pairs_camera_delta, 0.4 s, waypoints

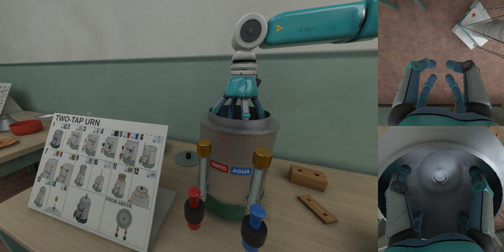R 131 -4 393, 0 94 34, -4 34 -94, 126, tips 0 -74 121, 72 0 124, 0 68 124, -70 0 123. L -445 70 -10, 1 94 35, 91 -16 39, 30, tips 0 22 123, 22 0 123, 0 -22 123, -22 0 123. Base. Camera 394, 0 -93 -36

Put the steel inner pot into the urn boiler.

R: position x=+0 y=-1 z=-1 rotation rx=+0.1 ry=+0.0 rz=-0.1 grip=-12 thumb thumb_x=+0 thumb_y=+13 thumb_z=+2 index index_x=-11 index_y=+0 index_z=-1 middle middle_x=+0 middle_y=-3 middle_z=-1 ring ring_x=+5 ring_y=+0 ring_z=+0 | L: position x=+0 y=+0 z=+0 grip=+1 thumb thumb_x=+0 thumb_y=+0 thumb_z=+0 index index_x=+0 index_y=+0 index_z=+0 ring ring_x=+0 ring_y=+0 ring_z=+0 | base forward=+0 left=+0 turn_left=+0.0
